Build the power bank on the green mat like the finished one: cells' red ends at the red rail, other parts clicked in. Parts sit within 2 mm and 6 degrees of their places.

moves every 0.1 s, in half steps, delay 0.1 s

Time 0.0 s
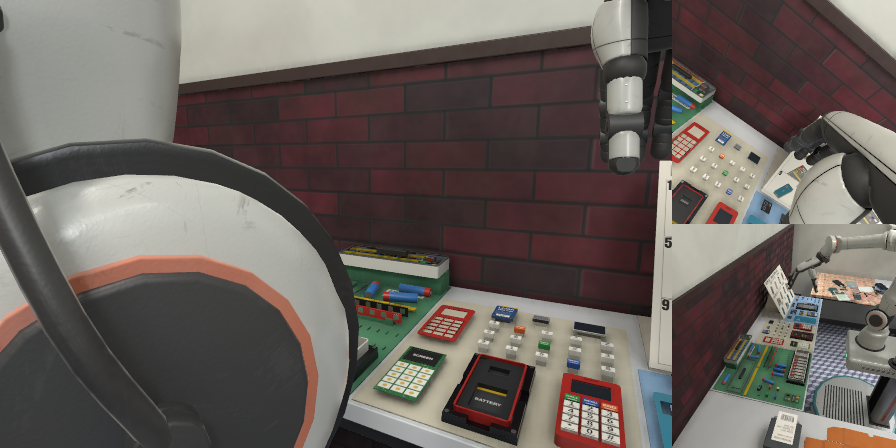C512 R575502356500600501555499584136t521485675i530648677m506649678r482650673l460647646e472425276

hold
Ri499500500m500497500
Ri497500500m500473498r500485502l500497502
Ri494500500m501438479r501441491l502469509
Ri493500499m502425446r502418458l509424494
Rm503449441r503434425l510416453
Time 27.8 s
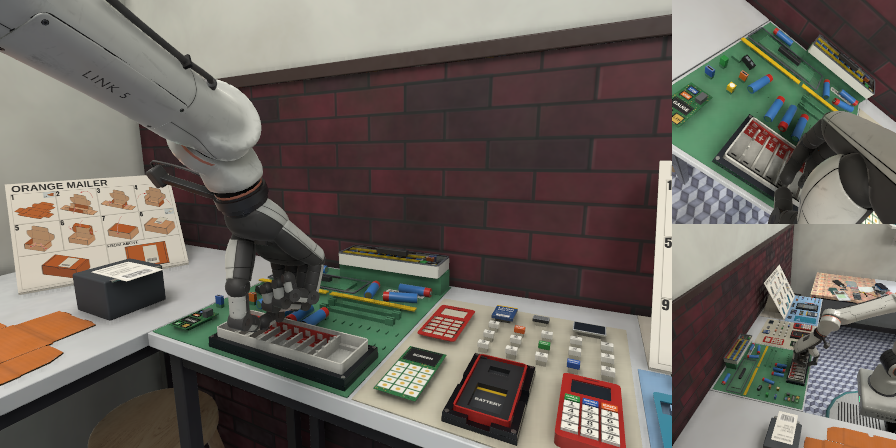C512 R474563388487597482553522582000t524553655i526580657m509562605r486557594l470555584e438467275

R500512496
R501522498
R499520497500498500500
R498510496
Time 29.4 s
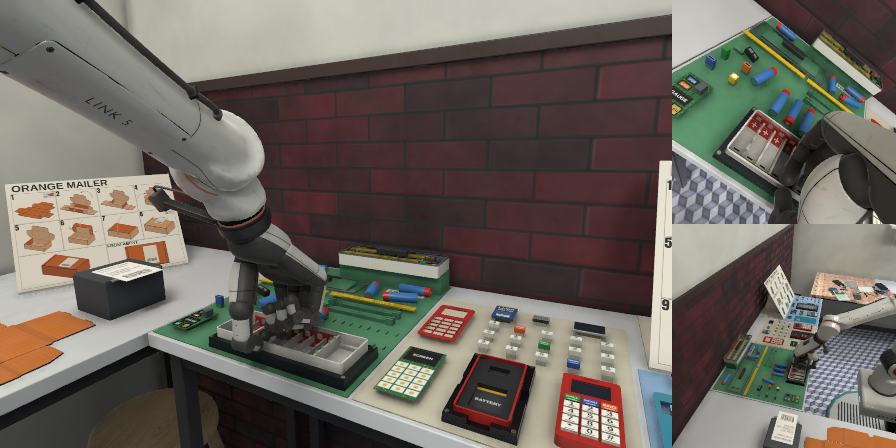C512 R475571388488598484552520583000t524553655i527576650m509562605r486557594l470555584e438467277

R490528487t501506497i500500503l501500498
R490510489t500501500i500499502m500500502r500500501l500500502
R492490490t500498501i500500501m500500503r500500503l500500503
R496476495t500497501i500499500m500500503
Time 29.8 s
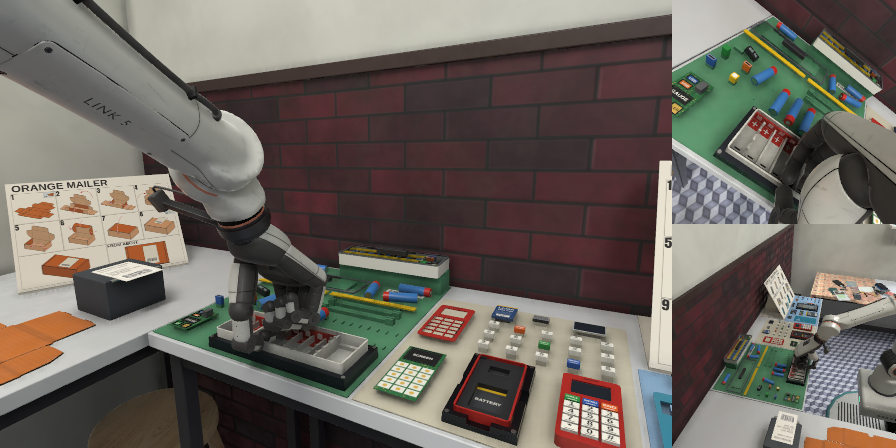C512 R475570388487598483553521582000t524556654i527578651m509562603r486557592l470556582e438467276

R500468500498500499500i500498498
R501466503t500498500
R501474503t500496500i499502503
Ri499504505l500500501
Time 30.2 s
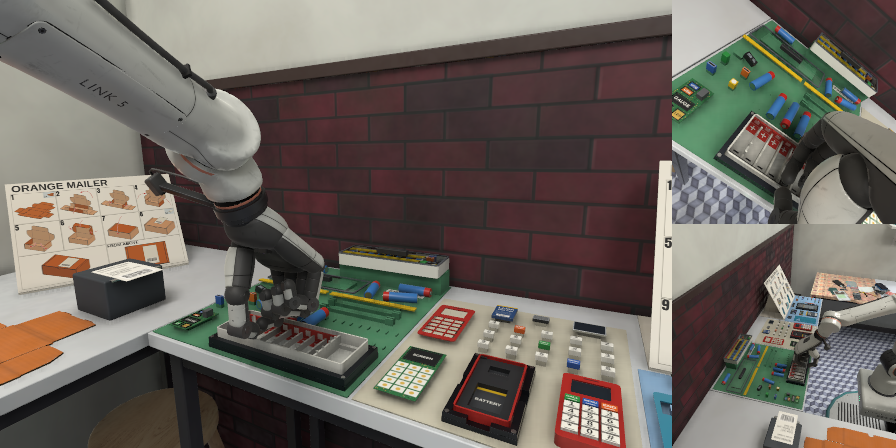C512 R474565388488598482553522582000t524553654i527578650m509562605r486557593l470556584e438467275

R501496498i499504505
Ri499503503
Ri499502501
R499498502t500498500i499503501
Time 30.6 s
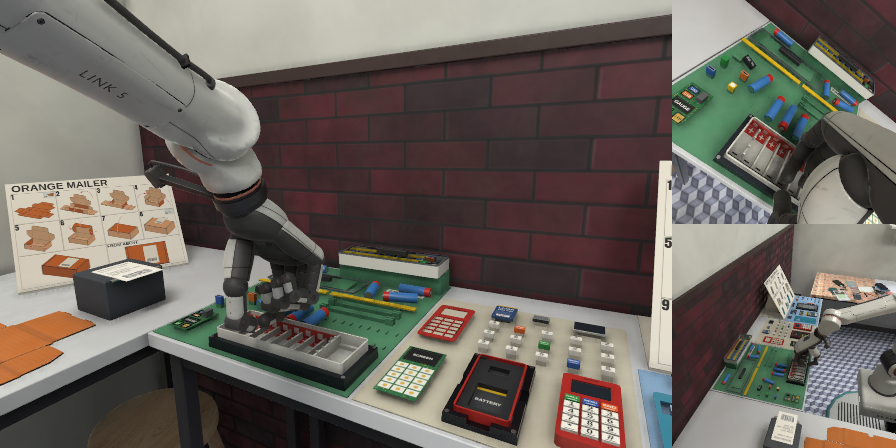C512 R474563388488598482553522582001t524549654i526582656m509562605r486557594l469556584e438467275

R491492511501500498500
R480484525504500498500
R458488549508502495500i500501500
R439496573511502493500
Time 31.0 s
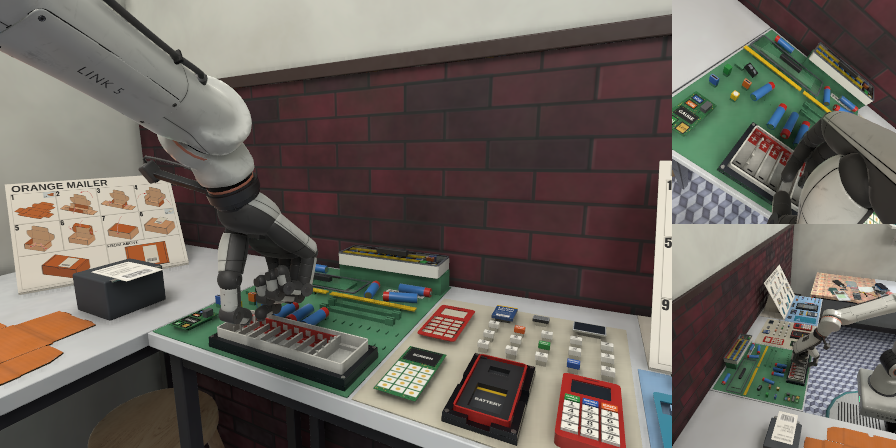C512 R471561392489598484553520582004t524548654i525585657m509562605r486557594l469556584e438467276

R425500592514502492500
R418500600515502491500
R420502592515502491500
R427504584516502493500
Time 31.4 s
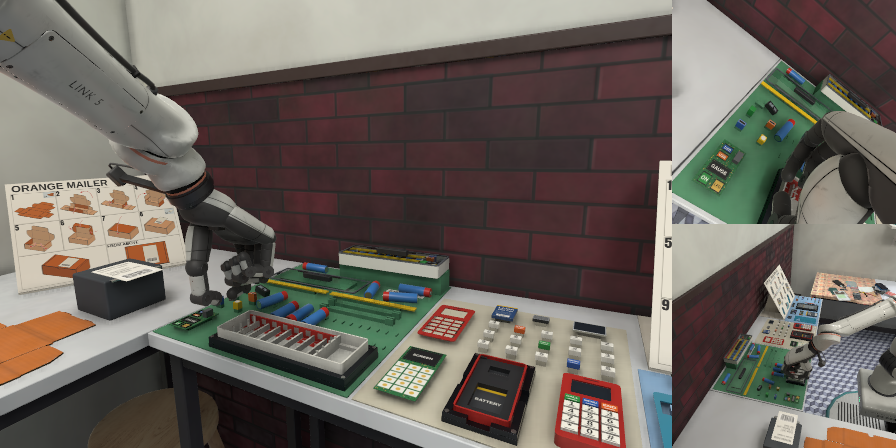C512 R453561415497600494556507582005t524548654i525585657m509562605r486557594l469556584e439468289

R450514558512502496500
R472522534508500498500
R489516514506500499500
hold
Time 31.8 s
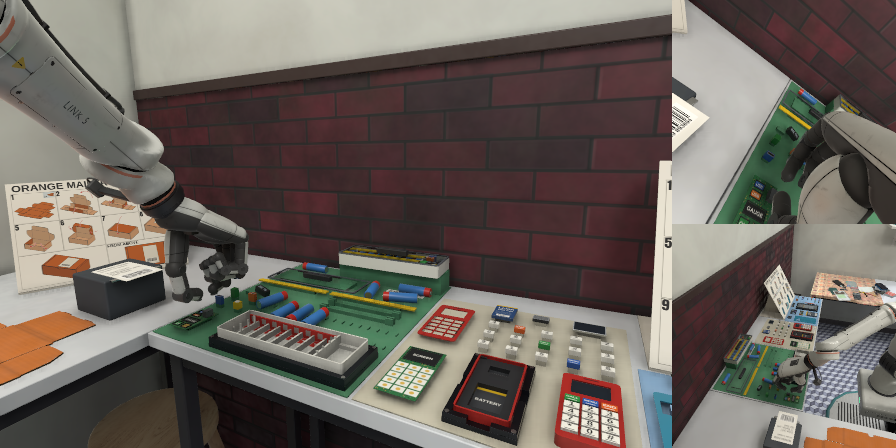C512 R445565425500600499557501582005t524548654i525585657m509562605r486557594l469556584e438469297

hold
hold
hold
R502510497502500501500
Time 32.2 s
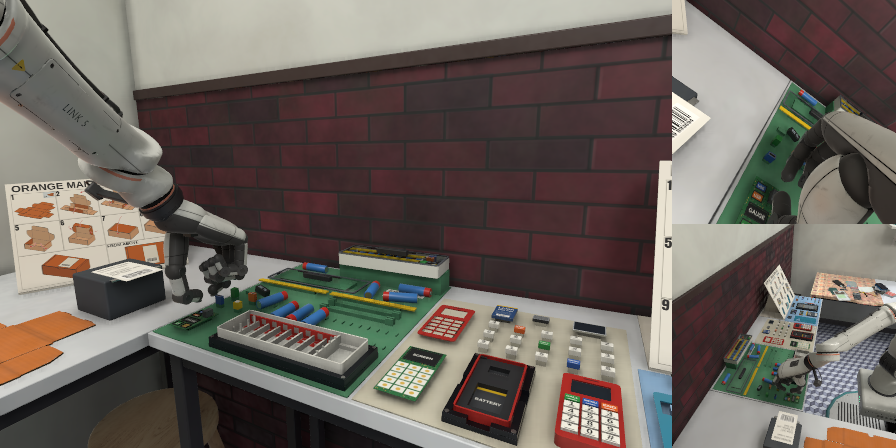C512 R445565425500600500557500582005t524548654i525585657m509562605r486557594l469556584e438469297

R502522497
R502526497
R502522497
R501514498
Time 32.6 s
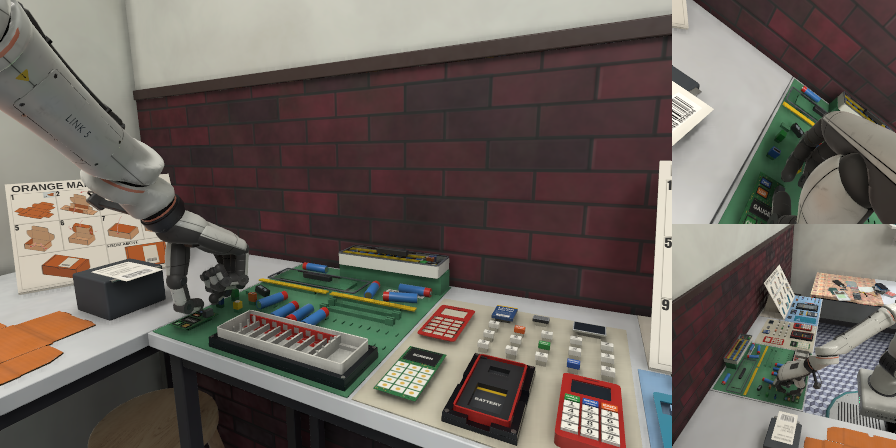C512 R446570425500600501557500582005t524548654i525585657m509562605r486557594l469556584e438469298

R501504498
hold
Rt500503500i500497500
Rt500505500i500495500
Rt500505500
